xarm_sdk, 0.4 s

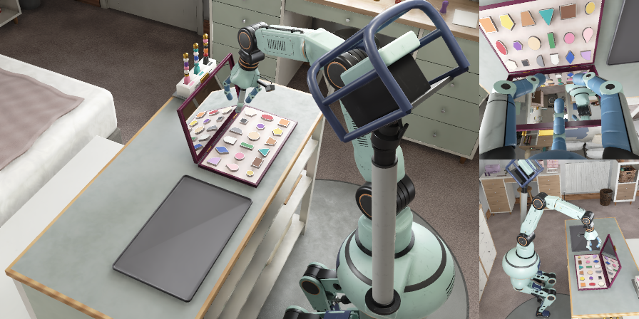R 483 -173 216, 18 -2 -98, 60 80 10, 50, tips 0 -33 146, 28 16 146, -28 17 146. Base. Camera -97 1076 1272, 30 -66 -69, -90 -44 2
arm.set_servo_cartesian([483.1, -173.2, 215.5, 174.4, 8.7, 142.2])
arm.set_gripper_position(296)
arm.move_thumb(0.0, -32.7, 146.4)
arm.move_index(28.4, 16.4, 146.3)
arm.move_middle(-28.2, 16.7, 146.4)
base.move(0.0, 0.0, 0.0)

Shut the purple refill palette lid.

arm.set_servo_cartesian([570.9, -213.9, 260.1, 172.9, 13.1, 148.9])
arm.set_gripper_position(295)
arm.move_thumb(0.0, -32.2, 146.4)
arm.move_index(27.7, 15.8, 146.4)
arm.move_middle(-28.2, 16.8, 146.3)
base.move(-0.2, 0.0, 0.0)
